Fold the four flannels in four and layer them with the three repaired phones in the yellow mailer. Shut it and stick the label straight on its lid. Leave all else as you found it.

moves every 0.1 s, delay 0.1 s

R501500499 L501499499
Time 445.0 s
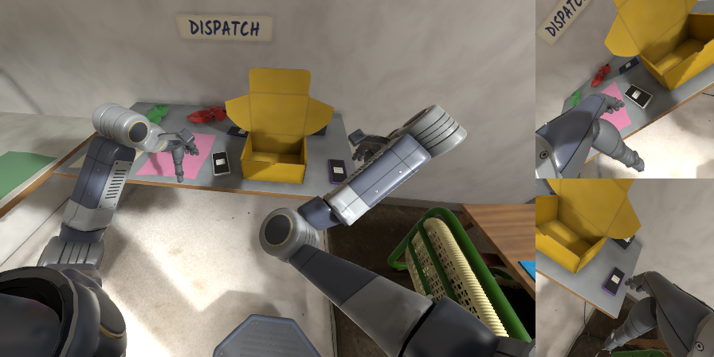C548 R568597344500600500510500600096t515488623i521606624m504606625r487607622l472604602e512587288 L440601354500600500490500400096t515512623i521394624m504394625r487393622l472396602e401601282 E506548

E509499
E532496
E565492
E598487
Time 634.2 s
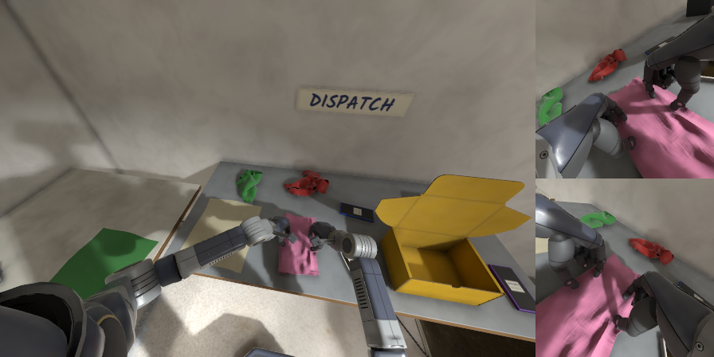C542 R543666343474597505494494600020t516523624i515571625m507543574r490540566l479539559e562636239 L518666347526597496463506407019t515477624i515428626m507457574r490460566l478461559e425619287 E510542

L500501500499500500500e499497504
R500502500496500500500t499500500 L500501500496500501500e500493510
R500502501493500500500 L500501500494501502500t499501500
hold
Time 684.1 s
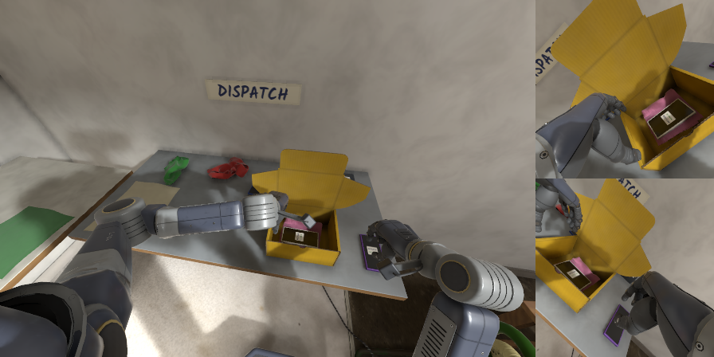C542 R572620313498598521495479598014t515526624i515567625m507544574r490541566l478539559e561636234 L508626341504599512471513405076t515499624i521407625m504407625r487407622l472407608e423590310 E510542

L464498501
L465500502500500500500
L466501503e469496475
L469502503e473494477
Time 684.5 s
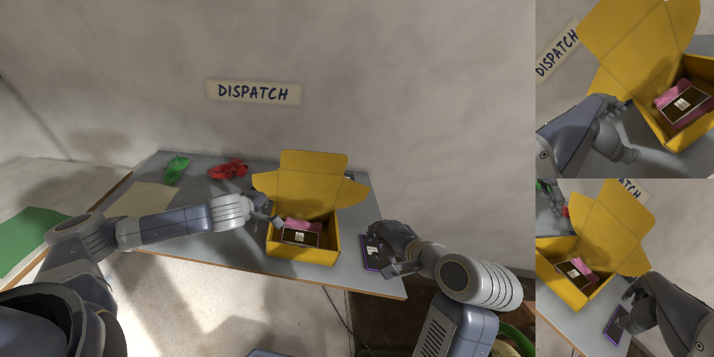C542 R572620313499598521495479598014t515526624i515567625m507544574r490541566l478539559e561636234 L492626342504599513471514405076t515499624i521407625m504407625r487407622l472407608e407590299 E510542

L473502502
L479501502
L485501501
L492501500
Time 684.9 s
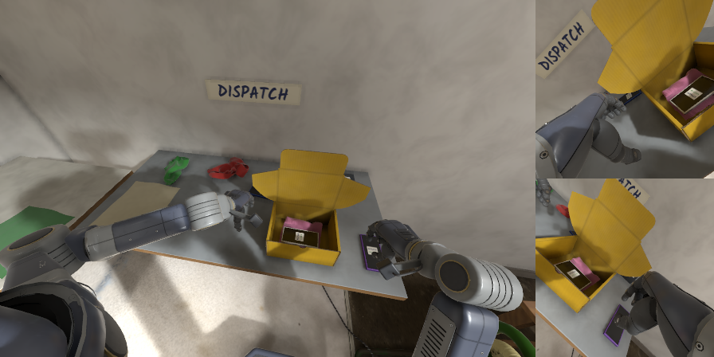C542 R572620313499598521495479598014t515526624i515567625m507544574r490541566l478539559e562636234 L482627343504599513471514405076t515499624i521407625m504407625r487407622l472407608e397588289 E510542

hold
hold
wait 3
L501499499
hold
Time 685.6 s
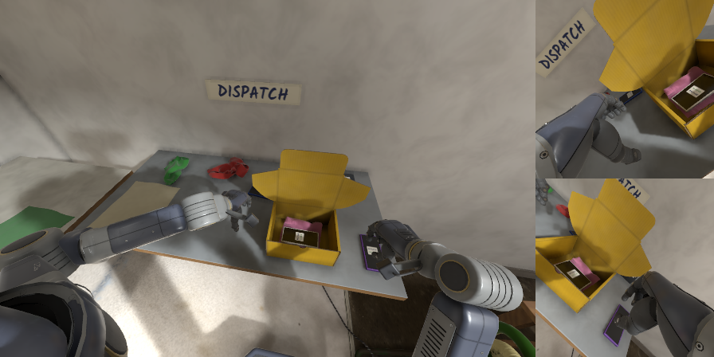C542 R572620313499598521495479598014t515526624i515567625m507544574r490541566l478539559e562636234 L480627343504599513471514405076t515499624i521407625m504407625r487407622l472407608e395588287 E510542

hold
hold
B500502500
B501509500
L500500499 B503518500
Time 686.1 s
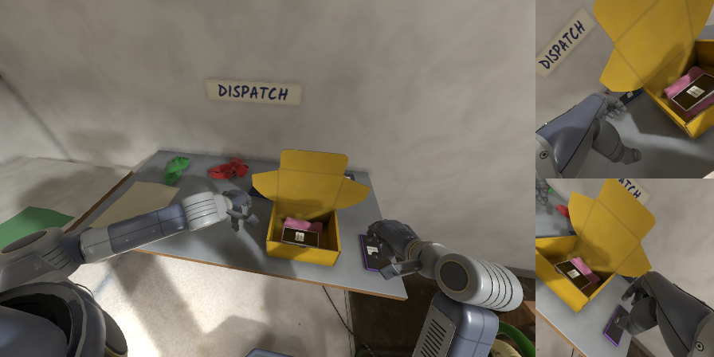C542 R572620313498598521495479598014t515526624i515567625m507544574r490541566l478539559e561636234 L480627343504599513471514405076t515499624i521407625m504407625r487407622l472407608e395588288 E510542

B504527501
R496499501500501499500 B505535501
B506543501
B507549501
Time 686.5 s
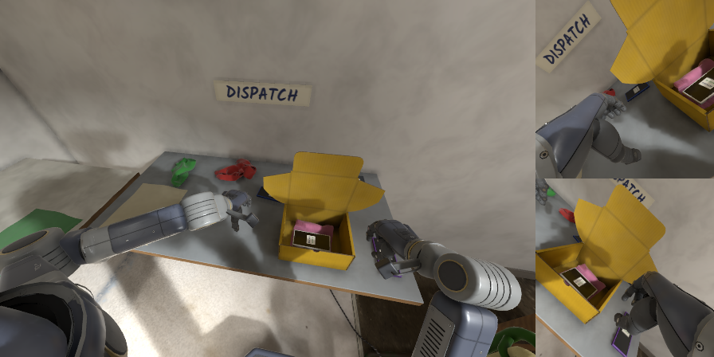C542 R572620313499598521495479598014t515526624i515567625m507544574r490541566l478539559e561636234 L480627344504599513471514405076t515499624i521407625m504407625r487407622l472407608e395588288 E510542

B508555501
B509559501
B509562501
B509564502
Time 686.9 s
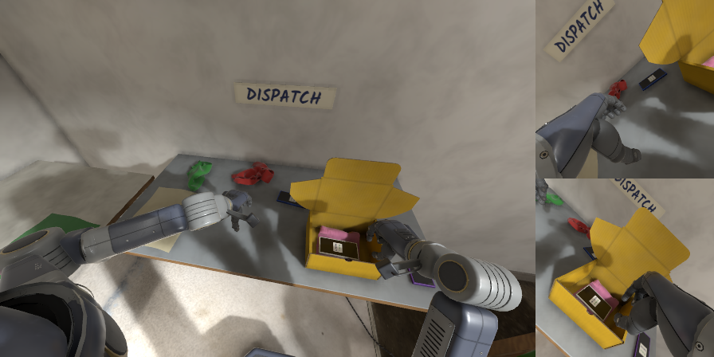C542 R572620313499598521495479598014t515526624i515567625m507544574r490541566l478539559e564636233 L480627343504599513471514405076t515499624i521407625m504407625r487407622l472407608e398588287 E510542

B509565502
B509565501
B509563501
B509559501
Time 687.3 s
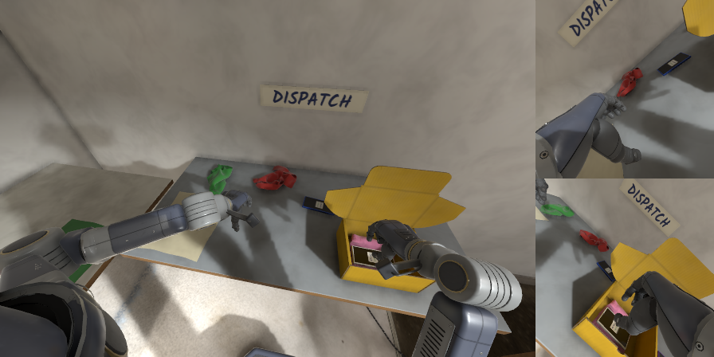C542 R572620313499598521495479598014t515526624i515567625m507544574r490541566l478539559e562636234 L481627343504599513471514405076t515499624i521407625m504407625r487407622l472407608e396588288 E510542

B508554501
B507549501
B506543501
B505535501
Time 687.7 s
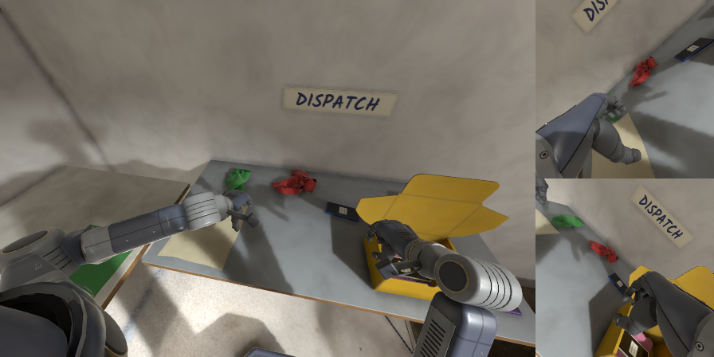C543 R572620313499598521495479598014t515526624i515567625m507544574r490541566l478539559e562636234 L481627343504599513471514405076t515499624i521407625m504407625r487407622l472407608e396588287 E510542

B503527501
R502500498 B502518500
B501509500
hold
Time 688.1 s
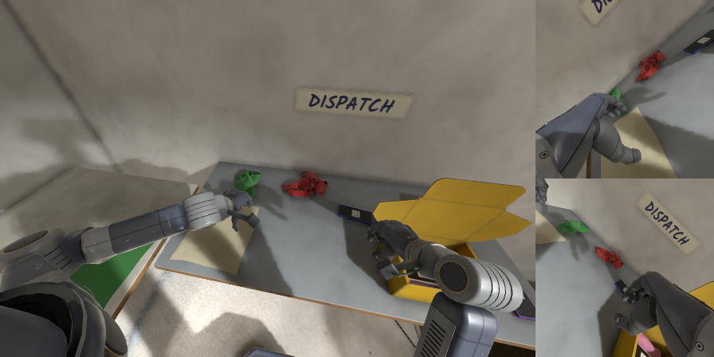C543 R573619313499598521495479598014t515526624i515567625m507544574r490541566l478539559e563636233 L481627343504599513471514405076t515499624i521407625m504407625r487407622l472407608e397588288 E510542

hold
hold
hold
hold
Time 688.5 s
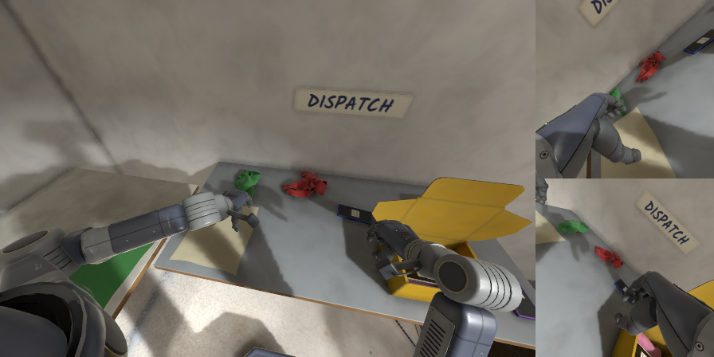C542 R572620313499598521495479598014t515526624i515567625m507544574r490541566l478539559e561636234 L480627343504599513471514405076t515499624i521407625m504407625r487407622l472407608e395588288 E510542

hold
hold
hold
hold
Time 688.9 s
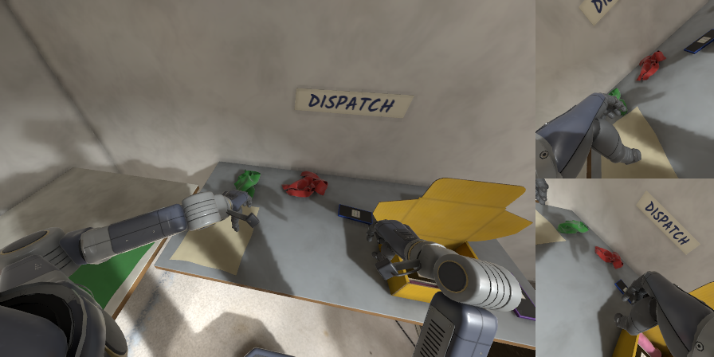C542 R572620313499598521495479598014t515526624i515567625m507544574r490541566l478539559e561636234 L481627343504599513471514405076t515499624i521407625m504407625r487407622l472407608e395588288 E510542

Lt500502500i499498500m500507499r500502500
Lt500506500i497493500m500524490r500519496l501509502
Lt500510499i495489499m501543470r501545478l504534498
Lt500511498i495490498m502540456r502549454l507554476
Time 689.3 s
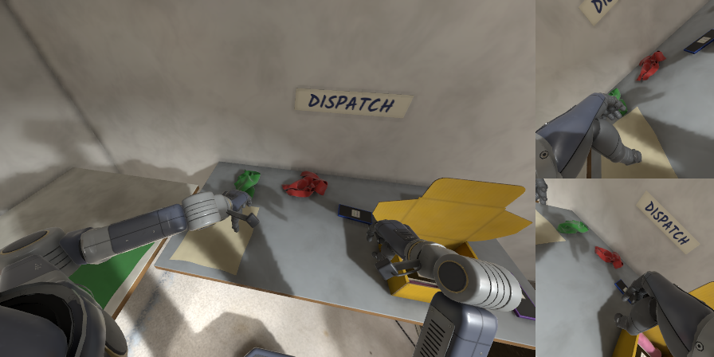C542 R572620313499598521495479598014t515526624i515567625m507544574r490541566l478539559e561636234 L481627343504599513471514405073t515505624i518400625m504433614r487428617l474419611e396588288 E510542

Lr503532450l505543455
Lt500504499l501518455
Lm501502493l500501474
Lm500501494r500499497l500499491
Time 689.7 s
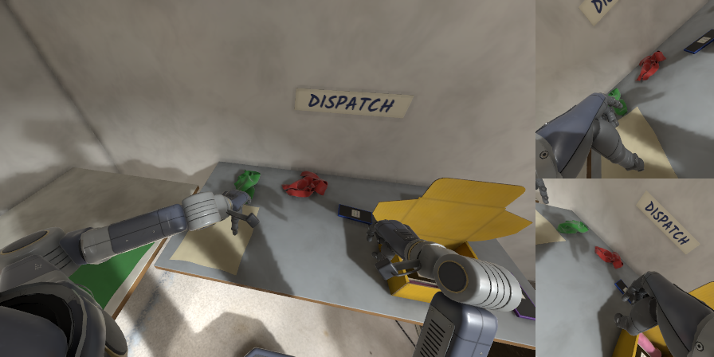C542 R572620313499598521495479598014t515526624i515567625m507544574r490541566l478539559e561636234 L481627343504599513471514405071t515512623i515395624m506456580r490460568l478462565e395588288 E510542

Lr500500499l501500497
hold
hold
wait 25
R495500501t500497500i500503500 L496499500t500490502i500509502
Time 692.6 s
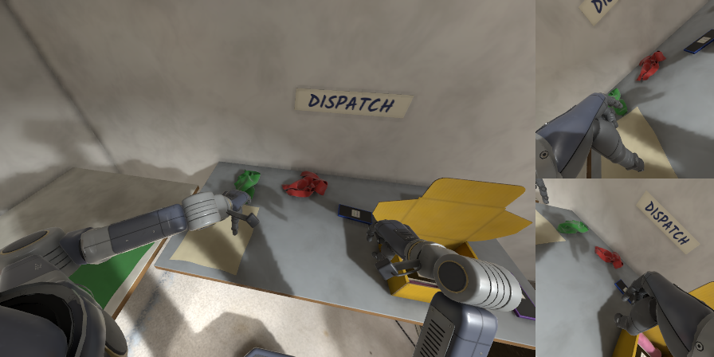C542 R572620313499598521495479598014t515526624i515567625m507544574r490541566l478539559e561636234 L481627343504599513471514405071t515512623i515395624m506457574r490460566l479461560e396588288 E510542

R488500503 L492500501t500482502i500518502
R481499505499499500500 L488500502i500517501
R477500506 L484500504499501500500t500488500i500512500
R472501508499499500500 L481500505t500490500i500511500
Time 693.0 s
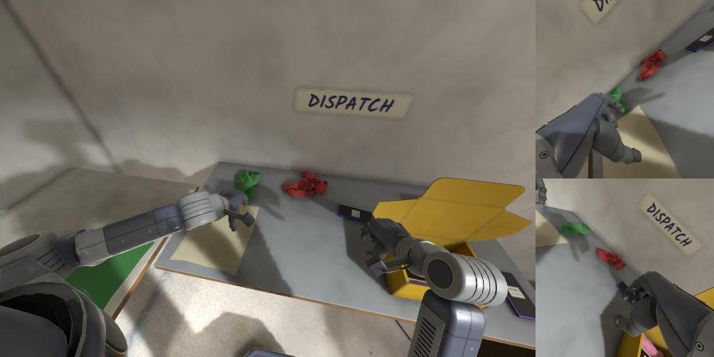C542 R567620315499598520495480598018t515523624i515570625m507544574r490541566l478539559e561636234 L477627344504599513471514405048t515497625i515410626m506457574r490460566l479461560e393588285 E510542

R469502510499499500500 L479500505t500487500i500513500
R466502511499499500500 L477502505499501501500t500488500i500512500e489490486
R464503512499499500500 L477502506t500490500i500505500e489488487
R464504512499498500500 L477503507499501501500t500493500i500505500
